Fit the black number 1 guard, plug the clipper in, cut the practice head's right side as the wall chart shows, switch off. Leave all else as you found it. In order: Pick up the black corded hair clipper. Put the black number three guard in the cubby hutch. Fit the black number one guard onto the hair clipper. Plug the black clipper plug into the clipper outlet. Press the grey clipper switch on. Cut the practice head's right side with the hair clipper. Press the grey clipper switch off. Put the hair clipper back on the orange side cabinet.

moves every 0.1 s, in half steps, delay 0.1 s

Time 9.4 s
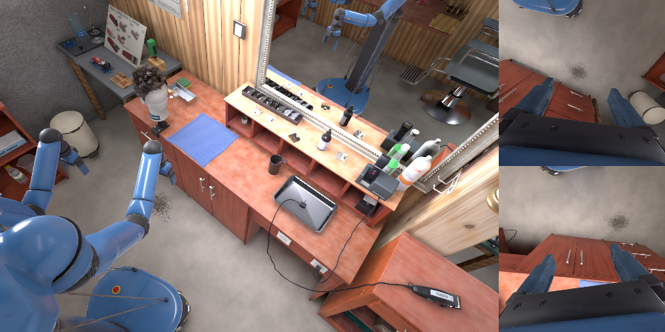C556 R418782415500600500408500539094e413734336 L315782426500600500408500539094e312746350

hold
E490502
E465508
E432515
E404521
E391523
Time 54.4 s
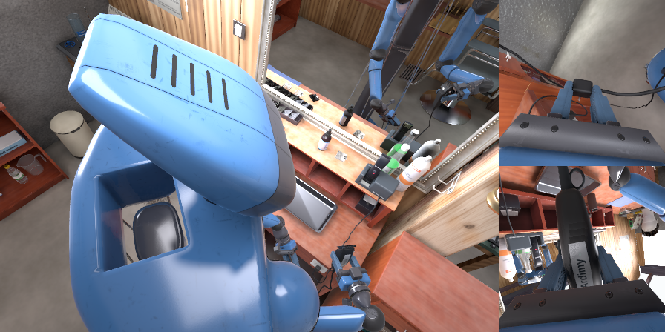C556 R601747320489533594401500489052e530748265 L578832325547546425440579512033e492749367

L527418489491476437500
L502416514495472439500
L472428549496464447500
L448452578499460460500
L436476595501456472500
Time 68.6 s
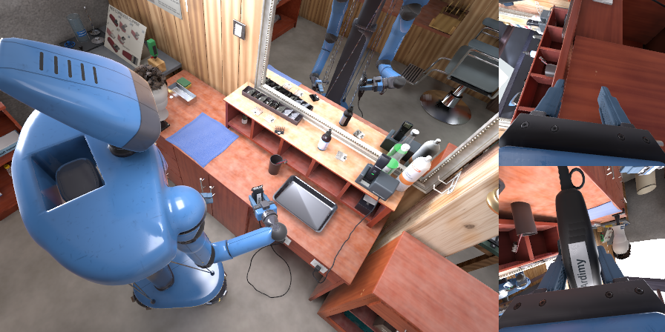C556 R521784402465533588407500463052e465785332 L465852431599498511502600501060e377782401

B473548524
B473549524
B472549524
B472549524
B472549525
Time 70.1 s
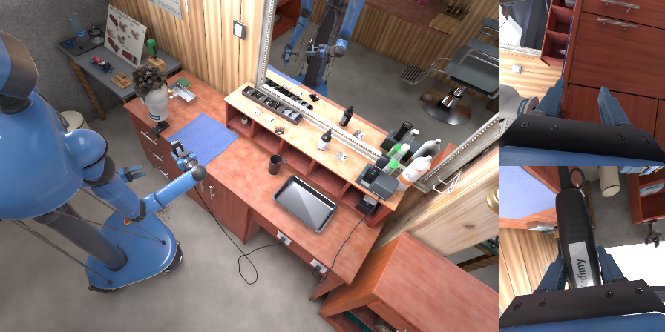C556 R423784460443533575420500440052e390785377 L361852473593498537502600501060e288782421

B476544521
B476543521
B477541520
B478539520
B479538519
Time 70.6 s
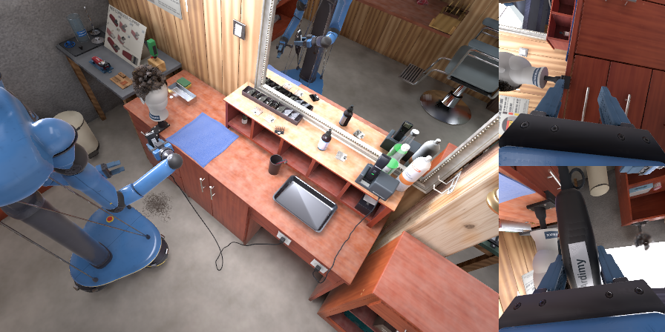C556 R388784473436533570426500433052e360785388 L325852481589498545502600501060e254782422

B480537518
B481535517
B482533516
B483531515
B484530514
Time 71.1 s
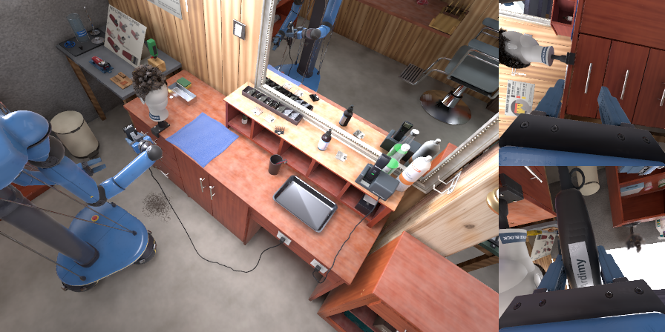C556 R360784481432533565431500428052e339785394 L297852485586498551502600501060e231782421

B485528514
B486526513
B487523512
B489521510
B490519509
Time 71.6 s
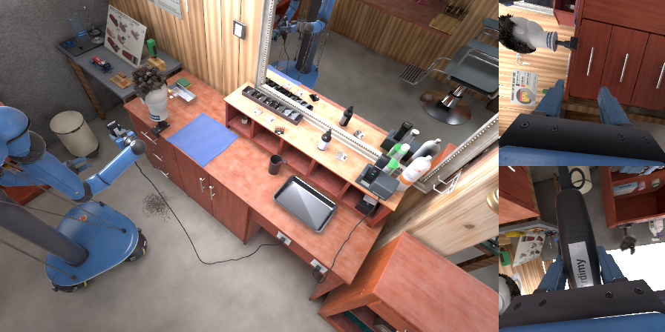C556 R341784486429533562434500425052e326785397 L278852486583498555502600502060e217782420

B491517508
B492515507
B493513506
B495510505
B496507504
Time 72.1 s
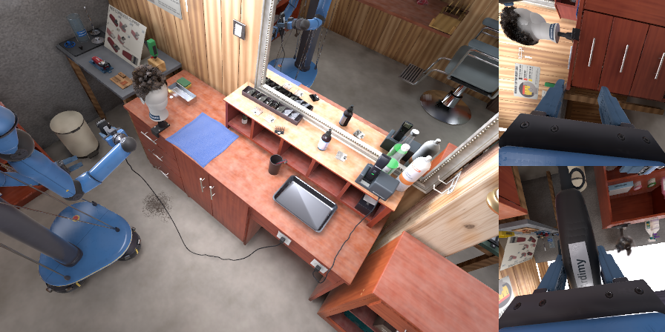C556 R329784488427533560436500423052e316785399 L266852486582498557502600502060e206782419

B497505503
B498503502
hold
hold
hold
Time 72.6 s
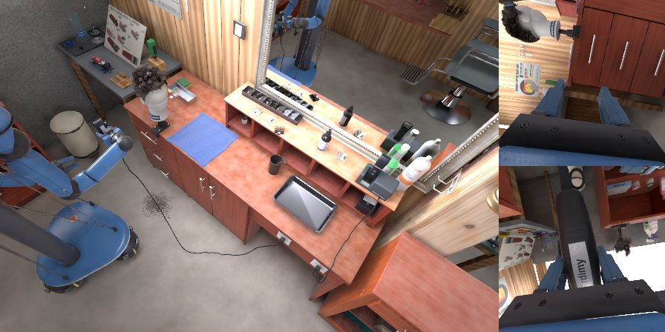C556 R325784488427533559437500422052e313785400 L262852486581498558501600502060e203782418

hold
hold
hold
hold
hold
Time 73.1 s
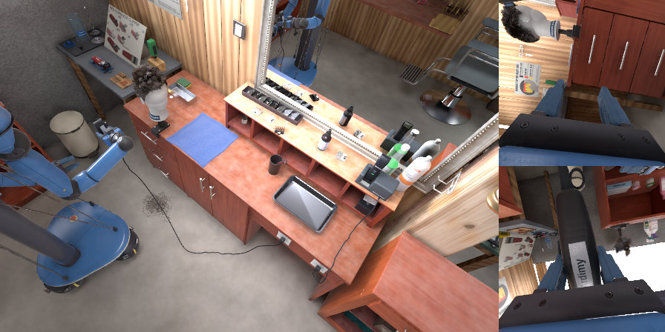C556 R325784489427533559437500422052e313785400 L262852486581498558501600502060e203782418

hold
hold
hold
hold
hold
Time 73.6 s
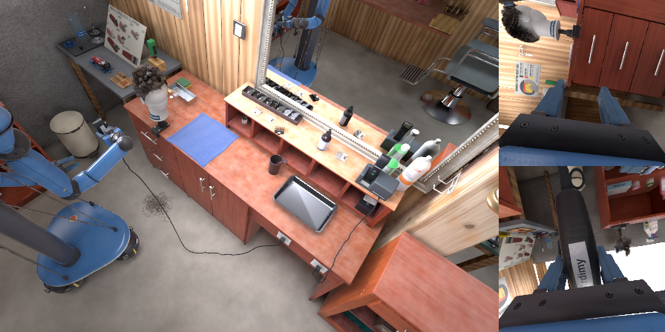C556 R325784489427533559437500422052e313785400 L262852486581498558501600502060e203782418

hold
hold
hold
hold
hold
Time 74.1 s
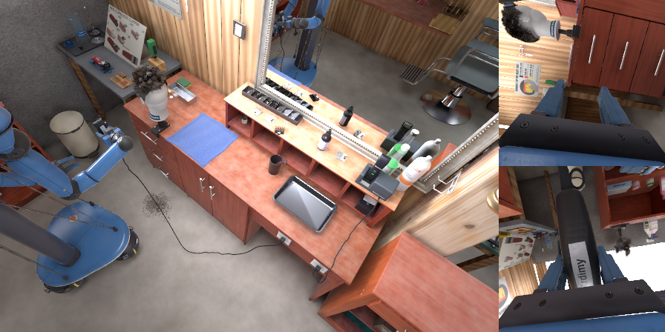C556 R325784489427533559437500422052e313785400 L262852486581498558501600502060e203782418

hold
hold
hold
hold
hold
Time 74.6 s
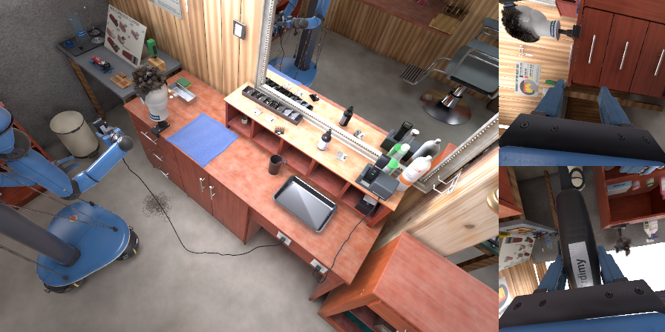C556 R325784489427533559437500422052e313785400 L262852486581498558501600502060e203782418

hold
hold
L514488502511506501534
L531476506522514502500
L546464509535522502500
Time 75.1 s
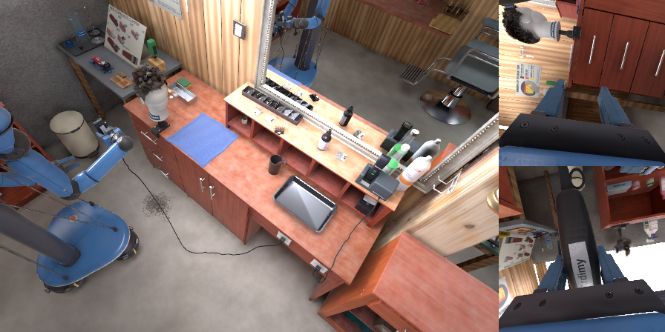C556 R325784488427533559437500422052e313785400 L264850487583495555501600507060e203782421

L559454509545526502500
L570444508554530500500
L575438504560532498500
L572434504563532496500
L571434502566530493500
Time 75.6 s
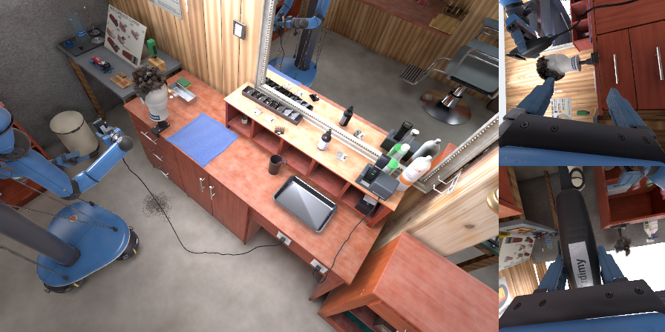C556 R325784489427533559437500422052e313785400 L280838489593478529506588547094e206785432

L569434503567528490500
L568434505567526487500
L567434503566524486500
L567436503564524484500
L567434503565524482500
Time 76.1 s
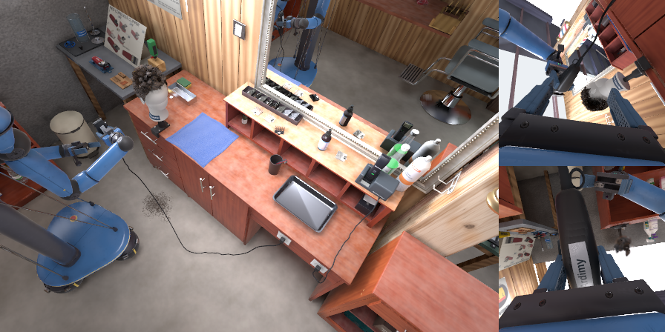C556 R325784489427533559437500422052e313785400 L299820490592464485530542585094e215785450

L565434504565524479500
L562436504562522478500
L560440501557520478500
L557446491543516481500
L555456479530510486500
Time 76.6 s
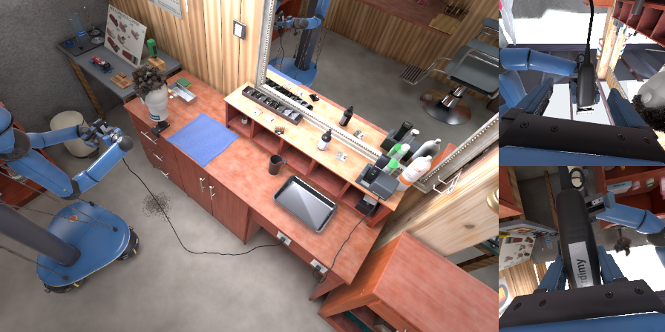C556 R325784489427533559437500422052e313785400 L317803491578468446551482584094e230780468

L557466462515504493500
L554472452504502499500
L535482457
L515490470
L497496480
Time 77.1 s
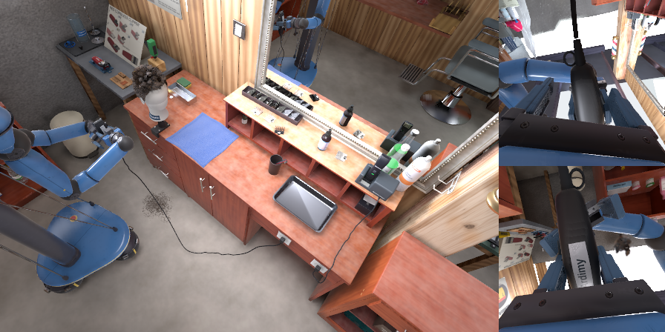C556 R325784488427533559437500422052e313785400 L331794481573472437554467577094e236779467

L488500482
hold
L492500491
hold
hold
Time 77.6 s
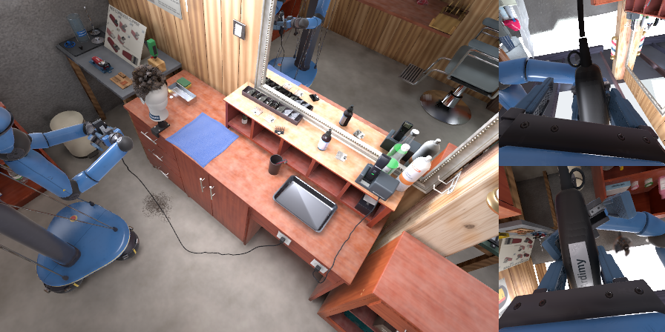C556 R325784488426533559437499422052e313785399 L330793479574471439553468579094e233780464

hold
L502502509
L504506527
L479514545
L451518554
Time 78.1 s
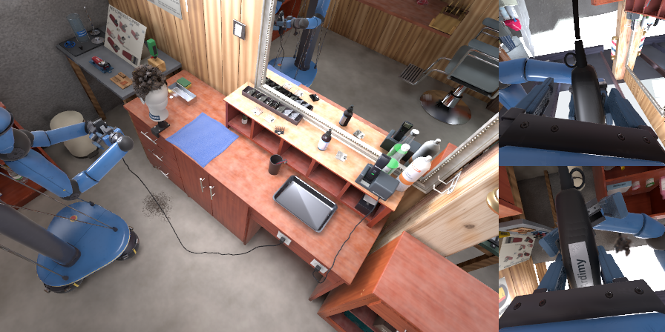C556 R325784488427533559437500422052e313785400 L331794482573471438554467578094e236779467

L440508566505502506500
R500498500500502500500 L444492578507504515500
R509500505496510498500 L456476586509504524500
R523502512492518499500 L464462590512504531500
R539502520488530497500 L470452591516502536500
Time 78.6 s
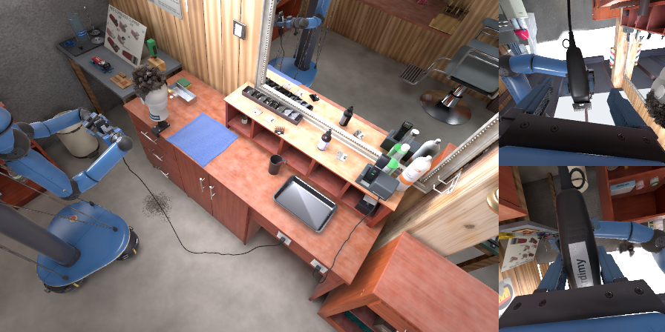C556 R328785490431535563432498427052e313785399 L316792506575488434561472574094e233775478

R552504527485544497500 L473450591516498539500
R567504533483554495500 L474450592515494542500
R579504534485562497500 L474450592515488544500
R587504535488568497500 L473452594513480546500
R594504535492570496500 L469454596513472546500
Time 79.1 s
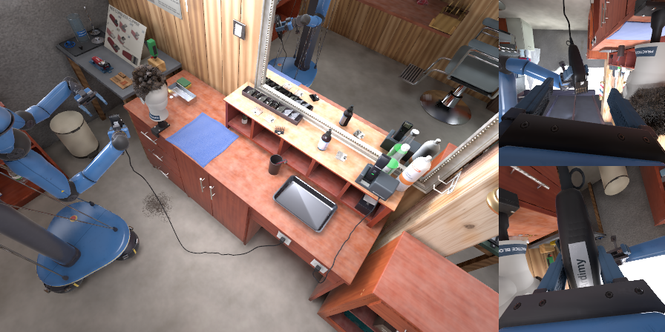C556 R345786498466547581407492465052e311785398 L309780529576524440564485576094e232770489

R597500535499570496500 L466456599509464544500
R597498532503566495500 L465456597508460542500
R588498527507558492500 L468458587508462535500
R574496522510548490500 L475462574507464528500
R554494516510534490500 L481470553503470520500
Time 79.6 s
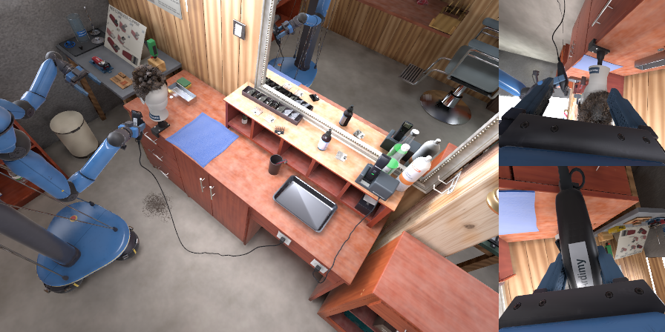C556 R372787508523545586404498527052e310785398 L300768556576560473535499594094e231761502

R536492510508522494500 L486478534503480513500
L491488517502490506500
R503496500
hold
hold
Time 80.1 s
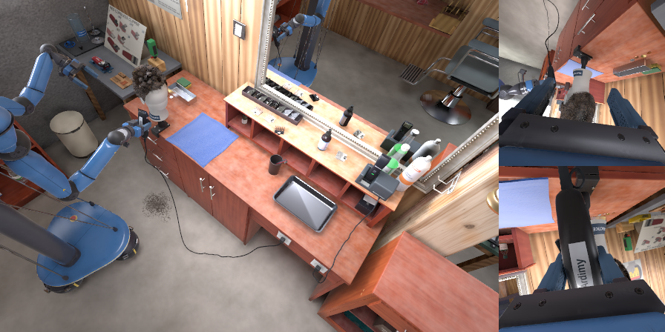C556 R376787509533541585407499536052e311785398 L298765561574564481525500597094e231759503

hold
hold
hold
hold
hold
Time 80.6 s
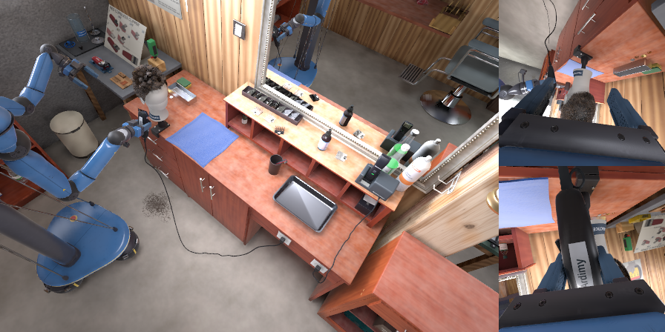C556 R376787509533542585407499536052e311785398 L298765561574564481525500597094e231759503

hold
hold
hold
hold
R509494518
